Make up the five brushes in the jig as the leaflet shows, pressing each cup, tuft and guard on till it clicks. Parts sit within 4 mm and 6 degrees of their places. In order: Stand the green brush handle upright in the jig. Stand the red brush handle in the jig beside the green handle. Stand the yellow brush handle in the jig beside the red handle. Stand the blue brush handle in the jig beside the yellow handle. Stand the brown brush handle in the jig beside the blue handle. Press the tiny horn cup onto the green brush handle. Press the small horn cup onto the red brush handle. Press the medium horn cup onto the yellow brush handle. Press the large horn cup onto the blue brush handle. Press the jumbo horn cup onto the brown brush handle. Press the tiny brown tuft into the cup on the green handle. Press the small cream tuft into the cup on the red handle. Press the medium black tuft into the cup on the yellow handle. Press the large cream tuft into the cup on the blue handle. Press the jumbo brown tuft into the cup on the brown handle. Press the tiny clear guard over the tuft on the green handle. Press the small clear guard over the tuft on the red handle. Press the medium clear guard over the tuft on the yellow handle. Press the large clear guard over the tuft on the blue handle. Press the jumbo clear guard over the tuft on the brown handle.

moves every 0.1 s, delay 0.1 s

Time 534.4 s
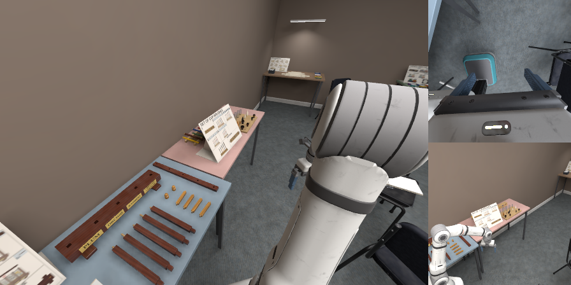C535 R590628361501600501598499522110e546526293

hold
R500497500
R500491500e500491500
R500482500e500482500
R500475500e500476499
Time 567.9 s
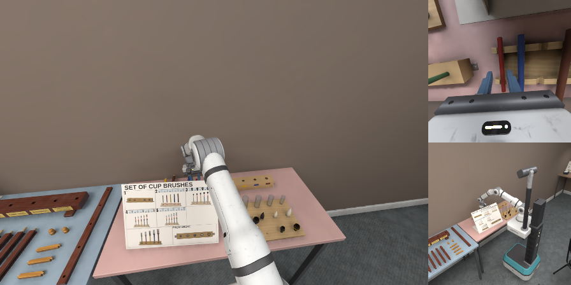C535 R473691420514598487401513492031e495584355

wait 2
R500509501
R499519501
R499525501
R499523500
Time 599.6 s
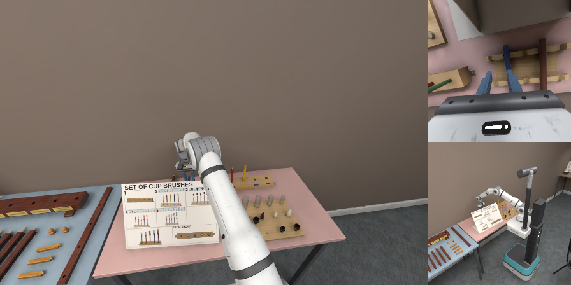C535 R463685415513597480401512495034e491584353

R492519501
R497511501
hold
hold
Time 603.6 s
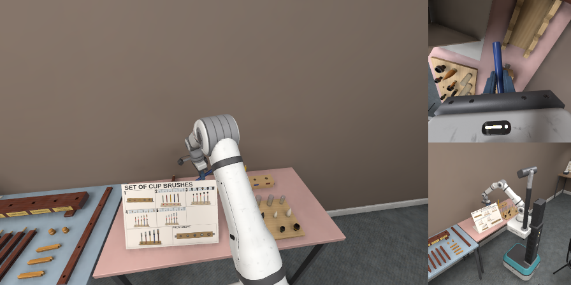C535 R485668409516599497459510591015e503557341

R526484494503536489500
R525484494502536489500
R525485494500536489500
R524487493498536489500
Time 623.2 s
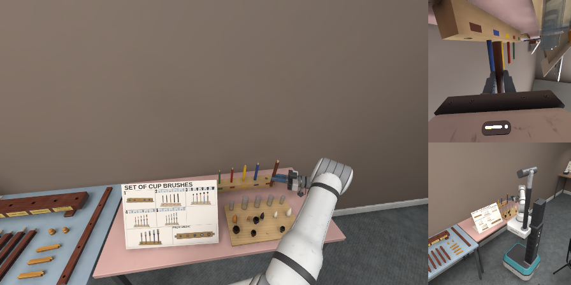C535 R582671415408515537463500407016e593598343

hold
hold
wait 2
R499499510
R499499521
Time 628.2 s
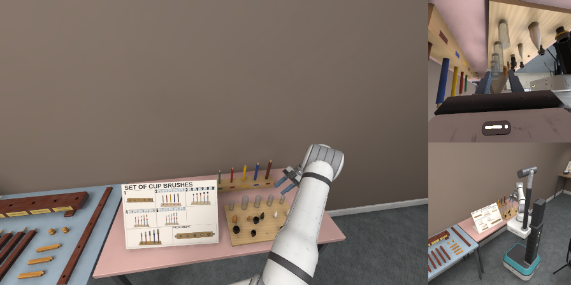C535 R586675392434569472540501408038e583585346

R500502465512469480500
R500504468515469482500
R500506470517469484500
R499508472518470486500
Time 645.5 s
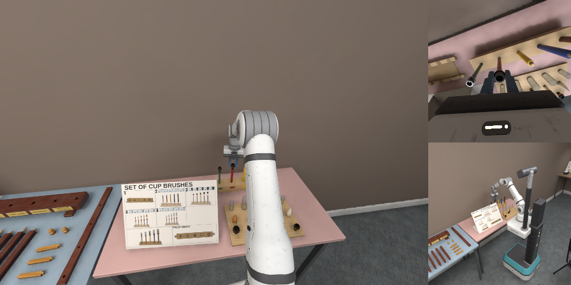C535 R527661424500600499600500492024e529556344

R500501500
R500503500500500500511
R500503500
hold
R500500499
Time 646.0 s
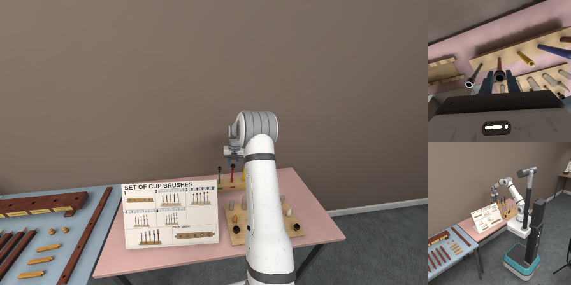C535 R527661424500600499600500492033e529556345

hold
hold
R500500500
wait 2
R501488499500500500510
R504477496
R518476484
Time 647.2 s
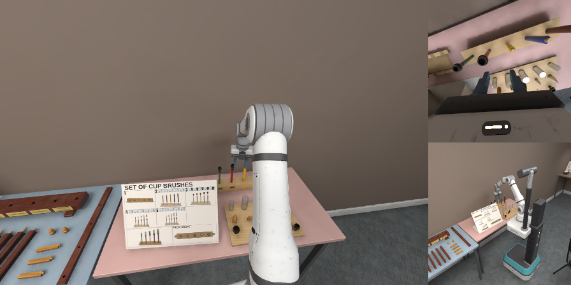C535 R538654414500600500600500492045e534547336

R550520454500500500500
R549523455
R548525455
R548526456
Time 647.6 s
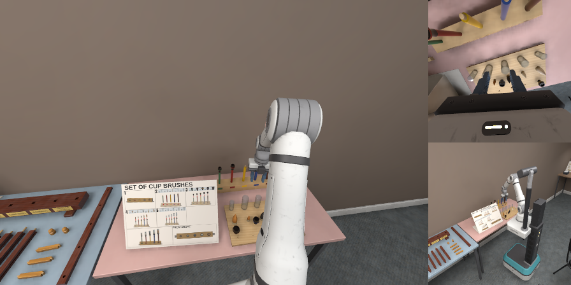C535 R558662395500600500600500492045e543542328

R547527455
R547527456500500500500
R547527456
R545526458
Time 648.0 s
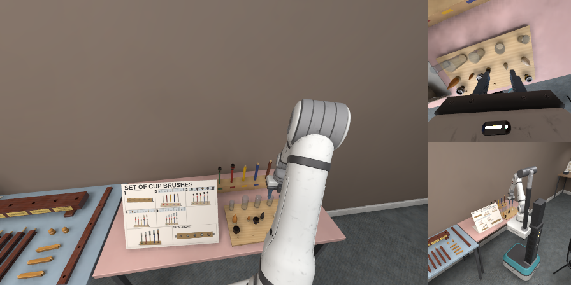C535 R580674375500600500600500492045e558543324

R542526461
R536526466
R531526472
R520523481
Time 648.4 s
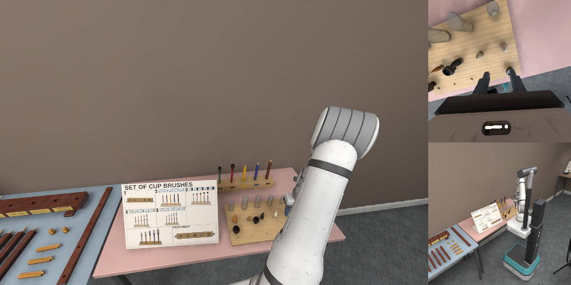C535 R596685360500600500600500492045e571547323

R511518490
R504510496
R502504499
hold
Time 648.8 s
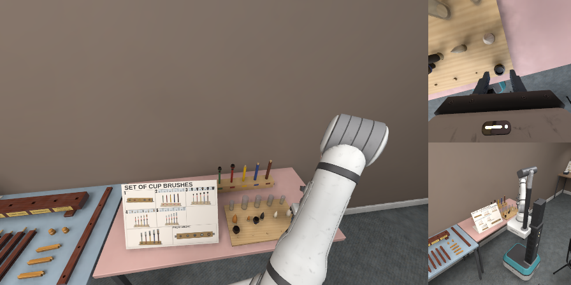C535 R601691356500600500600500492045e575550324

hold
hold
R500510501
R500519502
R500520502
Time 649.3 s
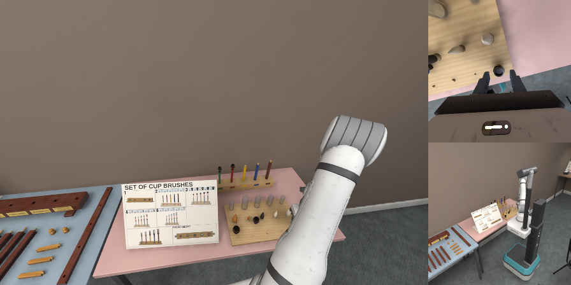C535 R601694357500600500600500492045e575551325

R500513501501500500500
hold
hold
R500500500
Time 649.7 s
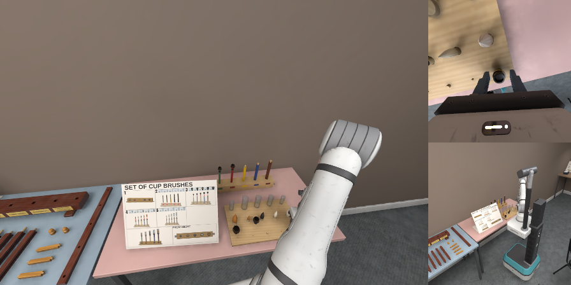C535 R601699357500600500600500492045e577556328

R500500500500500500460
R500500499500500500460
R500500500500500500460
R500500500500500500460
hold
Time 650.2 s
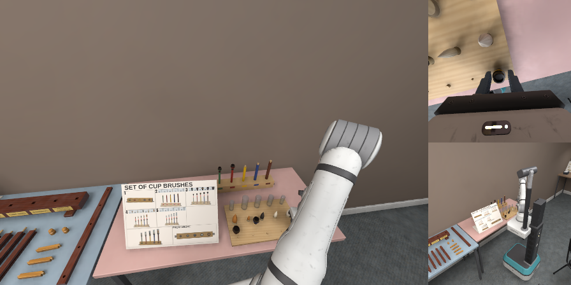C535 R601699357500600500600500492032e578556328

hold
hold
hold
R500488500
R498475502
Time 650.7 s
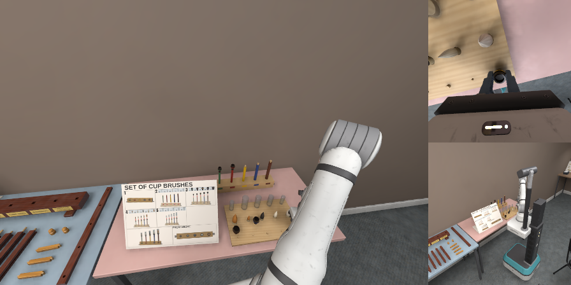C535 R601698357500600500600500492027e577555327

R493464509
R486462517
R480462527
R474464533
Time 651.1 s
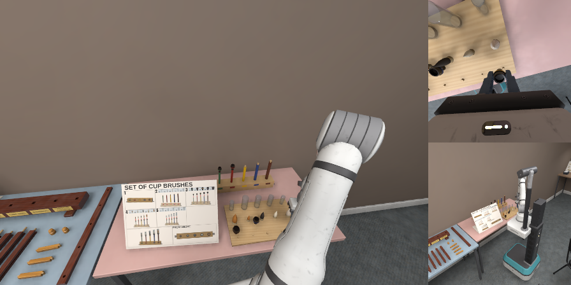C535 R596683363500600500600500492027e568546323

R469466539
R466467544
R463469547
R463470548
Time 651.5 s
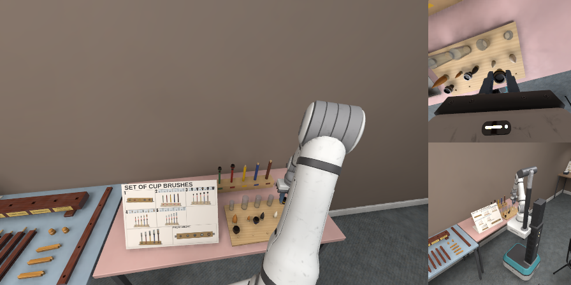C535 R584671378500600500600500492027e559542323

R462471548
R462473549
R461476549
R461478550
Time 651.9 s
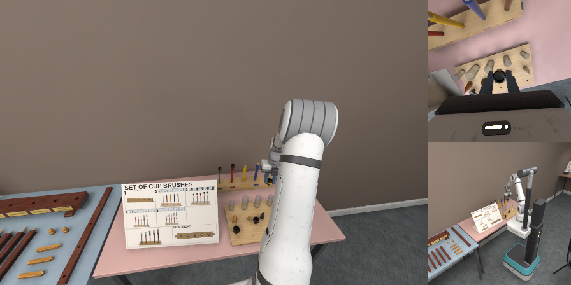C535 R569659397500600500600500492027e549542327

R461481549
R462484548
R466489543
R471493538
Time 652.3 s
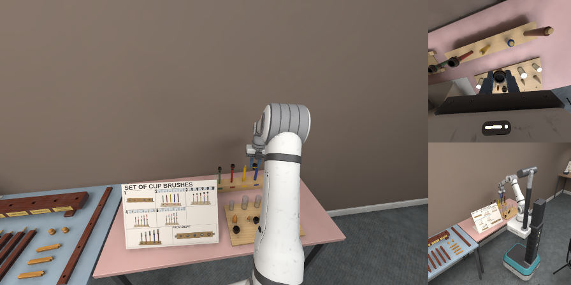C535 R551651419500600500600500492027e540549338

R480500527
R487505516
R495505506
hold
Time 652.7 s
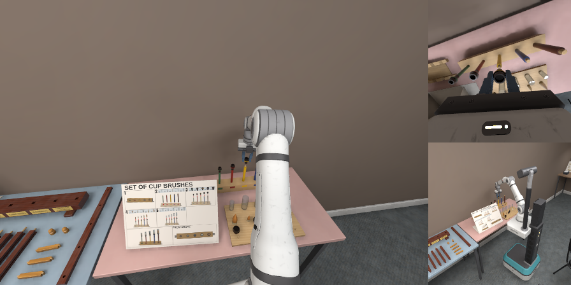C535 R545652427500600500600500492027e537554343

R500500500
hold
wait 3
R501504500499500499500
R501509500
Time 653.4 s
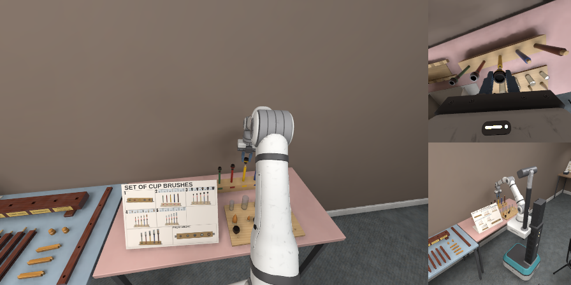C535 R545652427500600501600500492027e537554343

R500511500
R500509500
R500508500
R500509500
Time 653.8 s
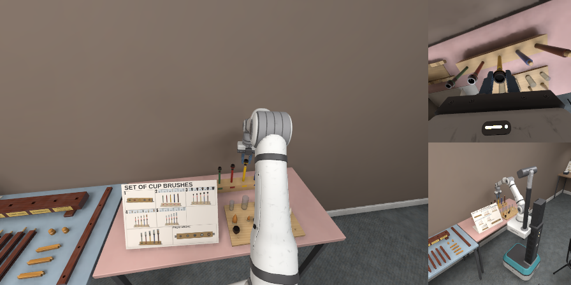C535 R545656427501600500600499492027e537557345

R500509500
R500509499
R500510499
R500510500
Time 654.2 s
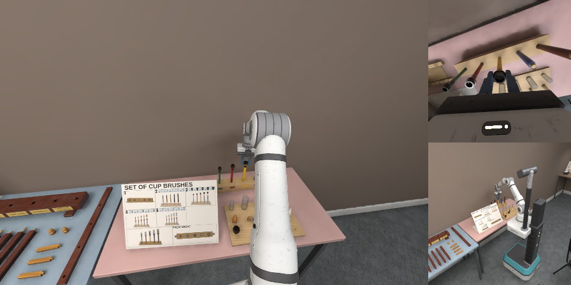C535 R545659427501600500600499492027e537558346

R500511500
R500510500
R500505499
R500500499
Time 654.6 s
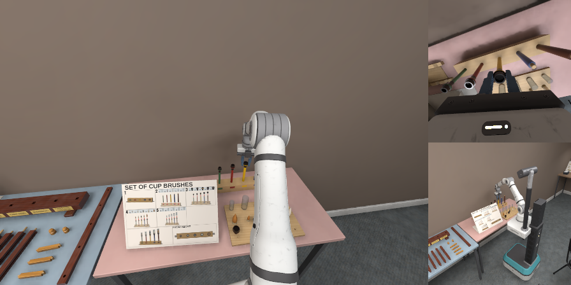C535 R545660428501600500600499492027e538558347

R500497500
R500496500
R500496500
hold
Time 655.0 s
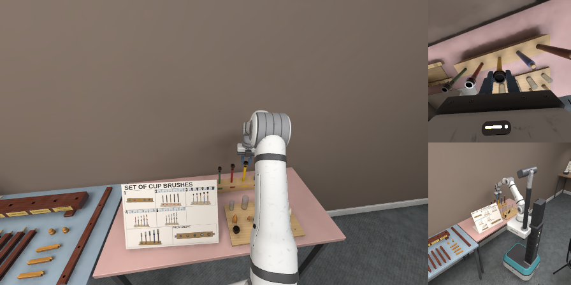C535 R545659427501600500600499492027e537557345

hold
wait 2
R500501499
R500503499500500500511
R500503500
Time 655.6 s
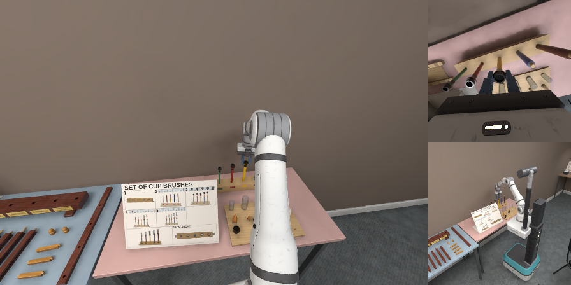C535 R545659427501600500600499492027e537557345

hold
hold
hold
hold
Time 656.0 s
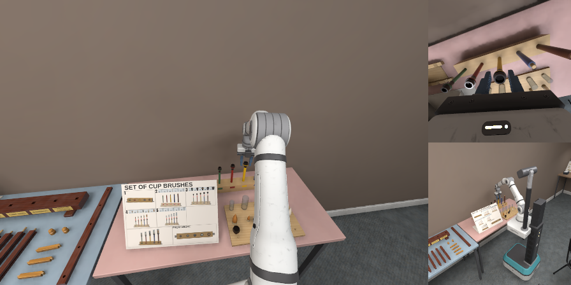C535 R545659427501600500600499492038e537558346

R500489498500500500510
R501478494500502500500
R503477477500508500500
R505487457500516500500
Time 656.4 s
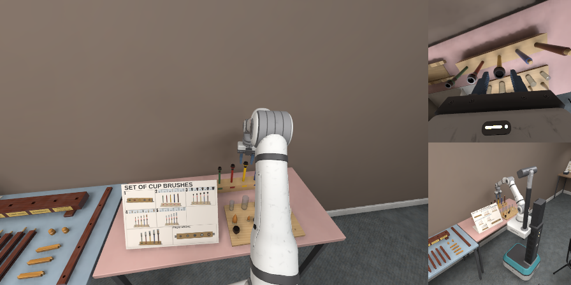C535 R546653423501600500599499487048e538553341

R507500442500525500500
R509510436500530500500
R509522436499533500500
R508530439499533500500
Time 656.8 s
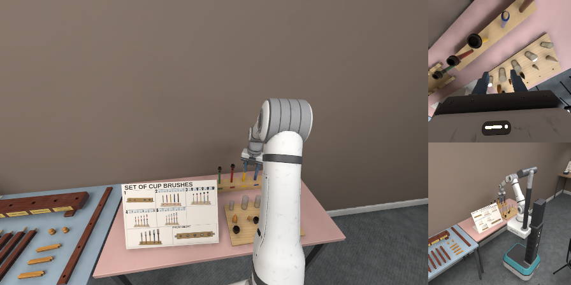C535 R549655402500600500590500456048e538543330

R507537443499532500500
R507542447500530500500
R506544453500527500500
R505543458500522499500
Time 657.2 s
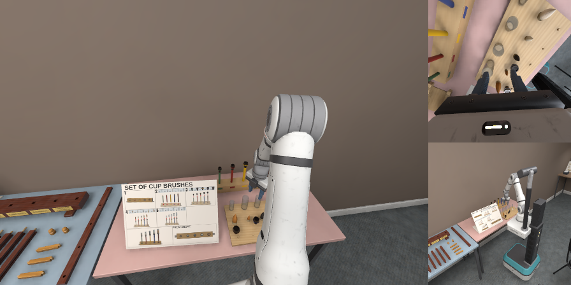C535 R552673378500600500559501419048e542539325

R504540465500516499500
R504537471500512500500
R503530481500507500500
R502522490
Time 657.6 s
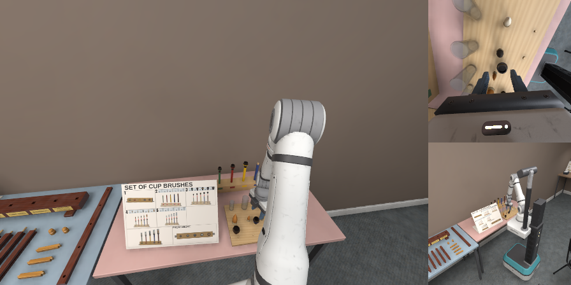C535 R553689366500600500543500410048e545544331

R500512497
hold
hold
hold
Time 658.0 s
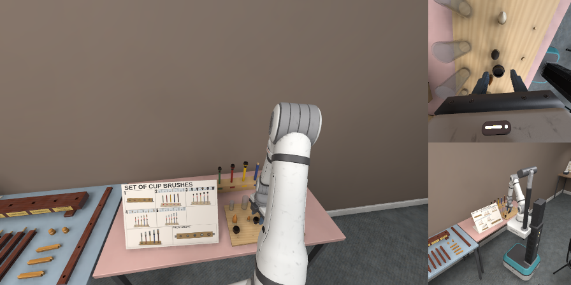C535 R554692365500600500543500410048e546546333

hold
R500510501
R499519502
R499519502499500500500
R499512502
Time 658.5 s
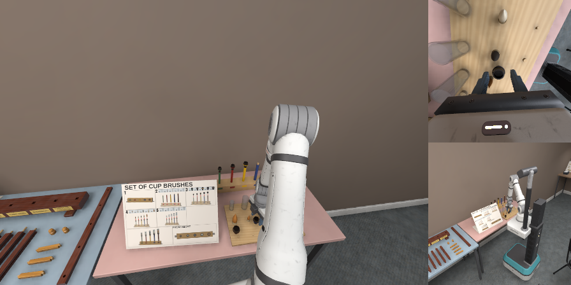C535 R553695365500600500543500410048e546549336

hold
R500502499
hold
R500500499500500500460
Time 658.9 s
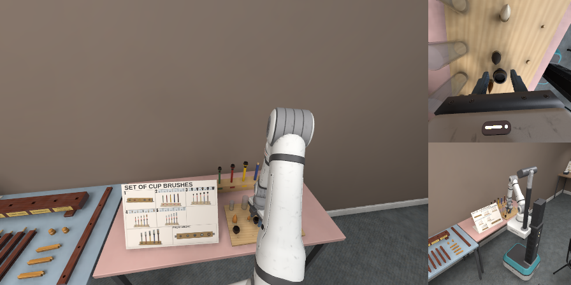C535 R553699366500600500543500410048e547552339

R500500500500500500460
R500500500500500500460
R500500500500500500460
hold
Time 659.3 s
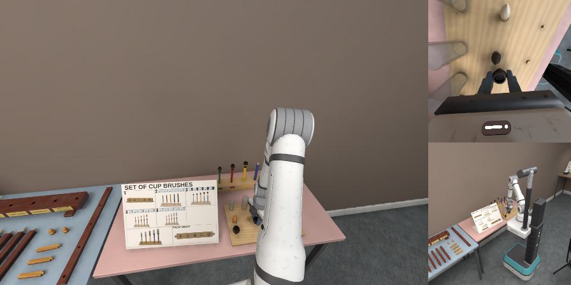C535 R553699366500600500543500410031e547552339

hold
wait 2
R500487501
R501473503
R502460511
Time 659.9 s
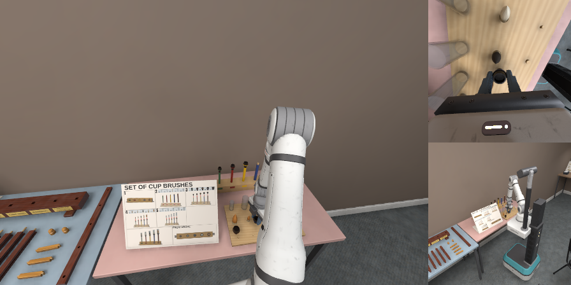C535 R553696366500600500543500410030e546551338

R504456520
R505455533
R507456541
R508457549
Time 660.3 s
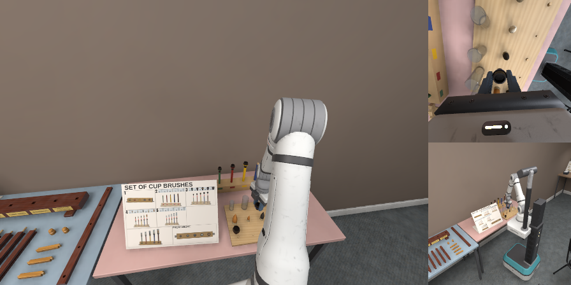C535 R555678375500600500543500410030e544542328

R509457554
R510459558
R510462560
R510467561
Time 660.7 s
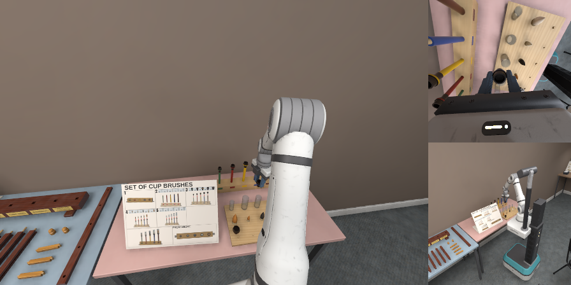C535 R559661397500600499543499409030e543542328

R510471562
R510477557
R509484550
R507494536
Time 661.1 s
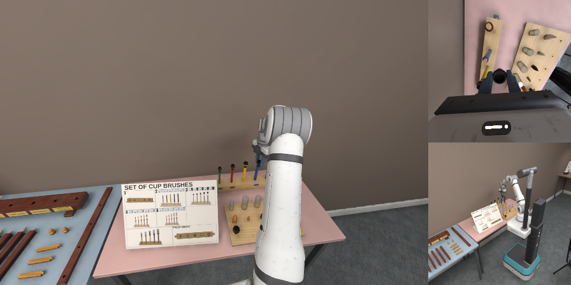C535 R562649421500600499543499409030e545550338

R504502523
R502504511
hold
hold
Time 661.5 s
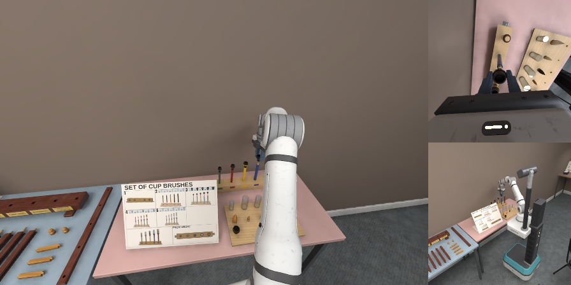C535 R564649429500600499543499409030e546558345

R500500499
hold
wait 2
R501504499
R501508499499500500500
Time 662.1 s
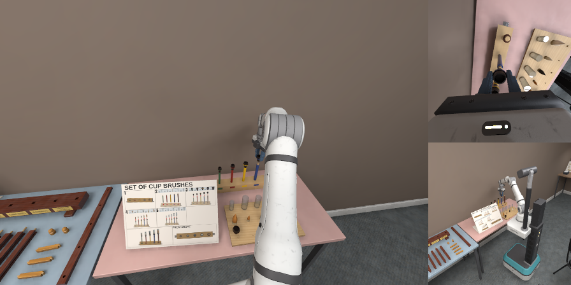C535 R564650429500600500542500409030e546558345

R501510499
R500509500
R500509499
R500509499
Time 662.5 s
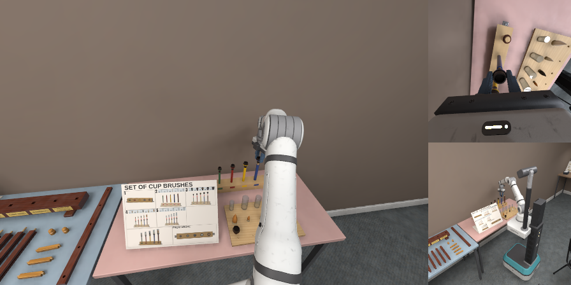C535 R564653429500600499542499409030e546560346

R500509500
R500509500
R500510500
R500510499
